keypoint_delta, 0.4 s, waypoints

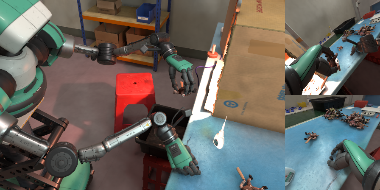R 200 729 505, 61 79 7, 10 1 -99, 12, tips 15 27 124, 15 66 125, 6 44 74, -10 40 66, -22 39 59. L 154 555 722, 15 90 -40, -61 40 68, 34, tips 15 -23 124, 23 -72 125, 6 -72 125, -10 -43 56, -22 -42 51. Camera 1493, 1 63 78, 100 -1 0

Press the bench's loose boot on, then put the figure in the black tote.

R500500500501499493500499508t500505500i500496500m500500499r500500499l500500499 L499500500510495490492506510t502472491i499513497m499514495r500501500l500500500
